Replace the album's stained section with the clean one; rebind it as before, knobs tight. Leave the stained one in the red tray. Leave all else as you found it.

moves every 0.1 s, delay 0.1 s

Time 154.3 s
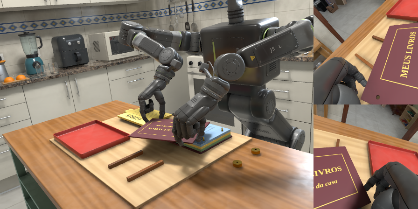C517 R480582471508597476406499466021t514522624i515572625m506544569r490541561l479541555e466511558 L509581421494599513594501534022t514479624i514428625m506457568r490459561l479460555e610512424

R459497467498483500500 L484497488499484501500
R460500467499483500500 L484499489500483500500
R461498466499483500500 L483498489500483500500
R462499464499483500500 L483499490499484501500
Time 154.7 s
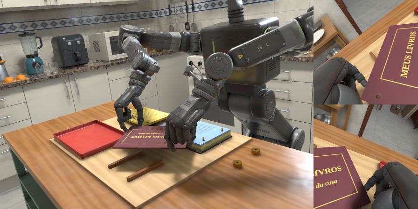C517 R463582457514597479417500445020t514522624i515572625m506544569r490541561l479541555e466515557 L502581415492599511583501555022t514479624i514428625m506457568r490459561l479460555e602510425

R464502465498484500500 L483503491499484501500
R468509467498485501500 L484508492500485501500
R479518478499490501500 L488518495500490500500
R492526490499495500500 L494526499e489522498
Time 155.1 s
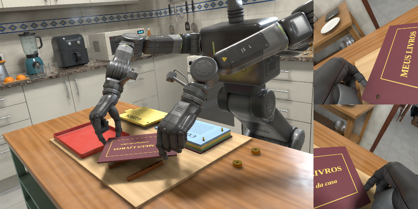C517 R449586444517597481429499429020t514522624i515572625m506544569r490541561l479541555e468525549 L496586411490599509571501571022t514479624i514429625m506457568r490459561l479460555e594512426

R499523497 L499524501e494521497
R502516500 L501515501500499501500e498513498
R502507501 L501506501e497504500
hold
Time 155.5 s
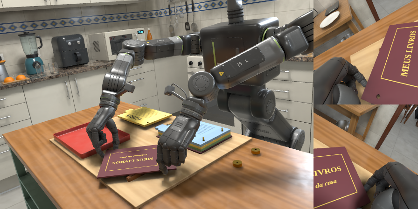C517 R449593443518597481430499428020t514522624i515571625m506544569r490541561l479541555e469529547 L496593411489599509570501571021t515479624i514429625m506457568r490459561l479460555e593517426

hold
hold
Rt502504500i500496499 Lt502496500i501503500
Rt501501500i500499500 Lt500499500i500501500
Rt500499500i500501500 Lt500501500i500499500
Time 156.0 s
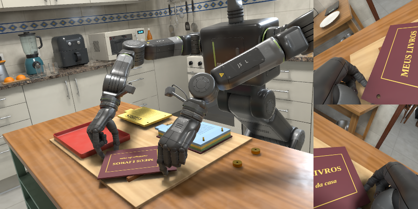C517 R449594443518596481430498428020t514522624i515571625m506544569r490541561l479541555e469530547 L496594411489599509570501571021t515479624i515428625m506457568r490459561l479460555e593517426

Rt500499500i500501500 Lt500501500i500499500
Rt500498500i500502500 Lt501502500i500498500
Rt500497500i500502500 Lt501502500i500498500
Rt501494500i501506500m500500501r500500501l500500501 Lt501506500i500494500m500500501r500500501l500500501
Rt501494500i501508500m500500503r500500502l500500502 Lt501508500i500493500m500500503r500500502l500500502
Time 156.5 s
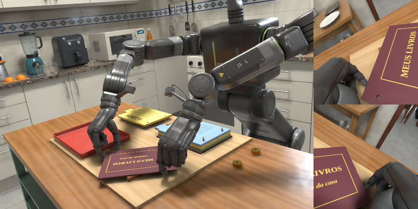C517 R449594443518596481430498428025t514519624i514575625m506544569r490541561l479541555e469530547 L496593411489599509570502571026t514482624i514426625m506457568r490459561l479460555e593517426

Rt501495500m500500504 Lm500500504
Ri500502500m500500504r500500502l500500502 Lt500502500m500500504r500500502l500500502
Rr500500502 Lr500500502l500500502
Rr500500502 Lr500500502
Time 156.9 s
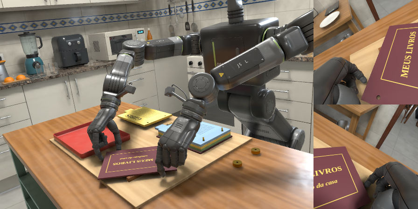C517 R449594443518596481430499428034t515513624i515581625m506544573r490541564l478540558e469530547 L496593411489599509570502571035t515488625i514419625m506457573r490459564l478460558e593517426

Rr500500502l500499501 Li501500500m500500501r500500502
Ll501500501
R500497501 L500497501
R500490501l501499501 L500490501
R501482502 L501482501
R505472505500502500500e499481504 L503474504500502500500
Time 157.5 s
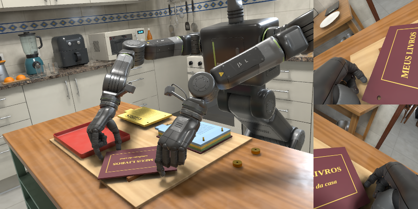C517 R449591443518596480430499428034t515513624i515581625m506544574r490541566l479539559e468528548 L496591411489599509570501571035t515488625i515419625m506457574r490459566l479460559e594516426

R512468510500504500500 L505470507500505500500
R525477518500509500500 L509476512500510500500
R536491527500514500500 L514489516500515500500
R542499531500516500500 L516498519500517500500
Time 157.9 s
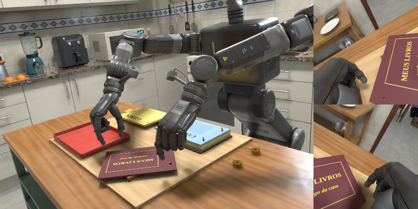C517 R456582449516596479424498436034t515513624i515581625m506544574r490541566l479539560e467516554 L499581414490599510577502564035t515488625i515419625m506457574r490459566l479460559e600513425

R542500531501516500500e499491506 L516500519500518500500e518500497
R542501531501516500500e502488502 L515500519500518500500
R542501531500516499500e504488498 L515500519500517500500
R543501532500516499500e505489493 L516501519500517500500
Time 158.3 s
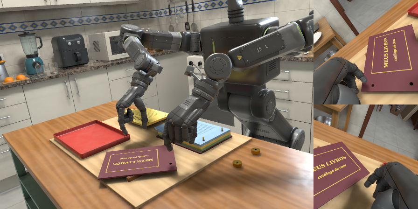C517 R473582461510596475411498455034t515513624i515581625m506544574r490541566l479539560e467511556 L505582422493599511591502542035t515488625i515419625m506457574r490459566l479460559e608513424

R543500531501516499500 L516499519500518500500
R543501531501517500500 L516501520501518499500
R543500530501516500500 L515499519501517500500
R543501531501516499500 L515500519500517500500
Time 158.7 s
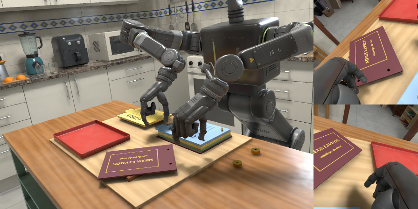C517 R489582473505596473403498475034t515513624i515581625m506544574r490541566l479539560e469508553 L511582429496599513598502520035t515488625i515419625m506457574r490459566l479460559e613515423

R543501531501516499500 L515500519500517500500
R541501529501516500500 L513500517500516499500
R537501526501514500500 L511500514500513499500
R528501521501511499500 L506499509500507500500
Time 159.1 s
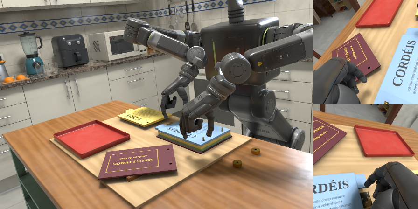C517 R508582486498596473400498501034t515513624i515581625m506544574r490541566l479539560e477508540 L518583437500599514600501494035t515488625i515419625m506457574r490459566l479460559e618519423

R519501514501507499500 L502499504
R510500508
R504500504
Re502497498
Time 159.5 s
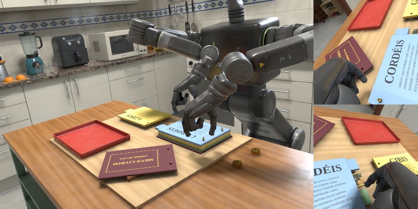C517 R514583491496596474400499510034t515513624i515581625m506544574r490541566l479539560e479509537 L519583438500599514599501490035t515488625i515419625m506457574r490459566l479460559e619520423

hold
R500499500500501500500
R500499501
hold
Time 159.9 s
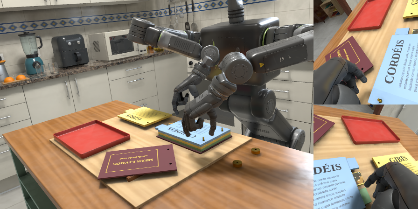C517 R515583491496597474401499510034t515513624i515581625m506544574r490541566l479539560e480508537 L519583438500599514599501490035t515488625i515419625m506457574r490459566l479460559e619520423

hold
hold
R500504501 L500504501e499499500
R501509501 L500510501e496500500
R501513501 L500513502
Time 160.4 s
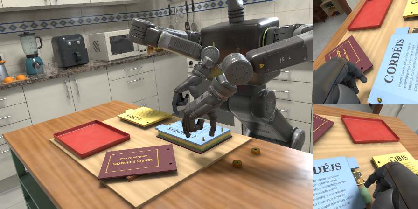C517 R515585491496597474401499510034t515513624i515581625m506544574r490541566l479539560e480510536 L519585438500599514599501490035t515488625i515419625m506457574r490459566l479460559e618520423

R500513501 L500513502
R500512502 L500512502
R500509502 L500509501
R500505502
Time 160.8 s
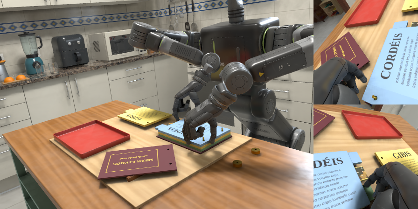C517 R515590491496597474401499510034t515513624i515581625m506544574r490541566l479539560e480512535 L519590438500599514599501490035t515488625i515419625m506457574r490459566l479460559e617521422

R500501501
L500499501
hold
Rt500503500i500497500 Lt500497500i500503500
Rt500509500i500492500 Lt500492500i500508500
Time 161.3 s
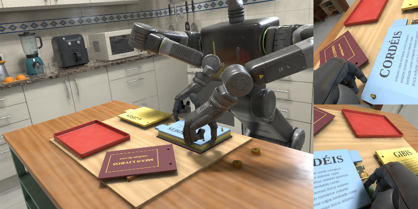C517 R515591491496597474401499510034t515513624i515581625m506544574r490541566l479539560e480513534 L519591438500599514599501490035t515488625i515419625m506457574r490459566l479460559e617522422

Rt500512500i500488500 Lt500488500i500512500
Rt500511500i500488500 Lt500489500i500511500
Rt501500500i500498499 Lt500499500i500502500
Rt501500500i500498499m500500498r500500498l500501498 Lt501497499i500504499m500500498r500500498l500500498
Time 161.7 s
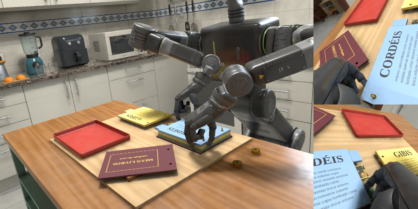C517 R515591492496597474401499510022t514521624i515572625m506544574r490541566l479539560e480513534 L519591438500599514599501490022t514480625i515428626m506457574r490459566l479460559e617522422

Rt502505499i501495499m500500497r500500497l500500497 Lm500500497r500500497
Rt501507499i501493499m500500497 Lt502492499i501508499m500500497l500500497
Rm500500497r500500497l500500498 Lm500500497r500500497
Ri501493499m500500497r500500497l501501498 Lm500500497r500500497l500500498
Rm500500497l501501498 Lm500500497l500499498
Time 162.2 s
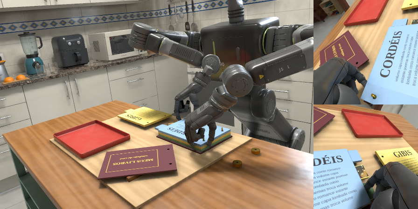C517 R515591492496597474401499510020t514522624i515571625m507544569r490541562l479539556e480513534 L519591438500599514599501490020t514478624i515430626m506457569r490459561l479460556e617522422

R500498500m500500497r500501498l500501498 L500497502m500500497r499499498l500499498
R501493499 L500493503
R501488499 L500487504
R500483499 L500483504
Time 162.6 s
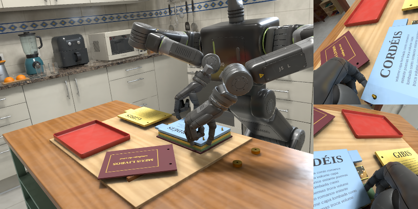C517 R515589491496597475401499510020t513522624i515571625m507544566r490541560l479540554e480512535 L519589438500599513599501490020t513478625i515430626m506457567r490459560l478459554e618521422

R500482500 L500481504
R500483500 L500483504
R500486500t504506499r500500499 L500485504
R500491500 L500491504
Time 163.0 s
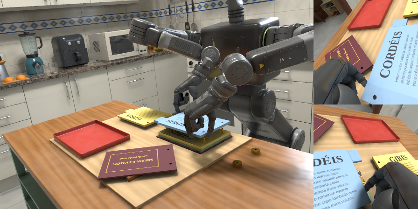C517 R515583491496597475401499510020t513523624i515571625m507544566r490541560l479540554e480508537 L519582438500599513600501490020t513479625i515430626m506457567r490459560l478459554e619519423

R501495500
L500498504
hold
R499499499 L499498503
R493499494499498500500 L495498499500499500500t504493499m500499500r500500499
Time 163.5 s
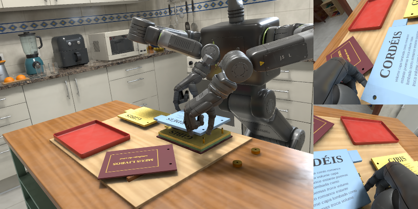C517 R515582491496597475401499510020t514523624i515571625m507544566r490541559l479540554e480508537 L519582438500599513600501490020t513479625i515430626m506457567r490459560l478459554e619519423

R484499489499497500500 L489498493500498500500
R474498482499495500500 L482498487500496500500e484498500
R466498475500494500500 L477499482500494500500e479498500
R461498472500493500500e488501516 L474498479500493500500e477498501
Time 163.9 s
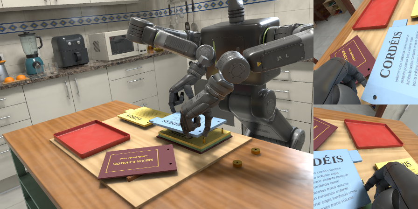C517 R507582486498597474400499505020t514523624i515571625m507544566r490541559l479540554e476508542 L514582432500599513600501495021t514479625i515430626m506456566r490459559l478459554e613519423

R460498471499492500500e489500516 L474498477500493500500
R460496470498492500500 L473496477500493501500
R461500471499492500500 L473500478500493500500
R460498470499492500500 L472498478500493500500
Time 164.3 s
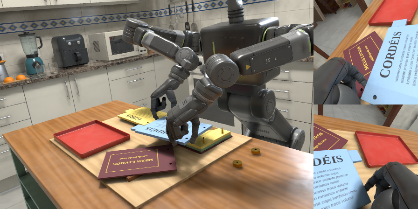C517 R492582475500597475400499496020t514523624i515571625m507544566r490541559l479540554e473508547 L504582423499599513600501504021t514479625i515430626m506456566r490459559l478459554e605519423

R460498470499492500500 L472498478500492501500e470504505
R461498470499493500500 L472498479500492501500e470503507
R461498470498493501500 L472498479500493501500e468504509
R462501471498492501500 L473501480499493500500e467509510
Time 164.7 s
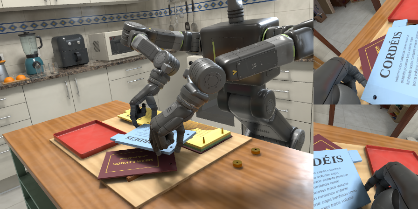C517 R473582461504597475401499484020t514523624i515571625m507544566r490541559l479540554e471512548 L492582410497599513599501517021t514479625i515430626m506456566r490459559l478459554e590522426

R467506474499493500500 L476506483499494500500e469513510
R479515483499496500500 L484514490500496501500e477515507
R492521491 L492521497500498501500
R500519498499499501500 L498519501
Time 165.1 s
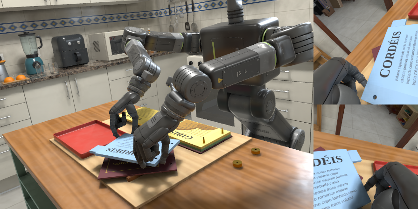C517 R461587452505597475403499476019t514523624i515571625m507544566r490541559l479540554e471518545 L483587403496599513597501524021t514479625i515430626m506456566r490459559l478459554e581527428

R502513501 L500513502
R502506501 L500506503
R501502501
hold
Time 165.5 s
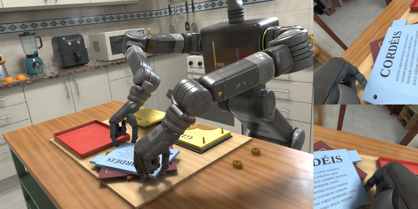C517 R461592452505597474403498476019t514523624i515571625m507544566r490541559l479540554e471521545 L484592402495599513597501524021t515478625i515430626m506456566r490459559l478459554e581530428

hold
Rt502504499i500495499 Lt502495499i500504499
Rt501501500i500498500 Lt501498500i500501500
Rt500499500i500501500 Lt500501500i500499500
Rt500499500 Lt500502500i500499500
Rt500498500i500502500 Lt500502500i500498500
Rt501497500i501502500 L500498502t501502500i501498500
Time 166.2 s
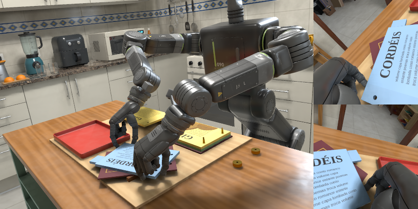C517 R461592452505597474403498476022t514522624i514573626m507544566r490541559l479540554e471521545 L483592403495599513597502524024t514481625i515428626m506456567r490459559l478459554e581530429

Rt501494500i501506500m500500501r500500501l500500501 Lt501505500i500493500m500500501r500500501l500500501
Rt501493500i501508499m500500504r500499503l500499502 Lt501508500i500492500m500501504r500501504l500500502
R500499501i500507500m500500506r500498503l501498503 Lt502507500m500501505r500501504l500500503
Ri500502500m500500506r500498503l501498503 Lt501502500m500500505r500501504l500500502
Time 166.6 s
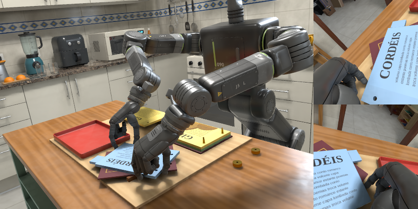C517 R461592451505597474403498476032t515515624i515581625m507544570r490540562l479539556e471521545 L483592403495599513597502524035t515488625i515420626m506457570r490460562l478459556e581530429

Rr500500502 Lt500498500m500500504r500500502l500500502
Rr500500502l500500502 Lr500500502
R500497502r500500502 L501497501r500500502
R500489502m500500501 L501490501l501500501
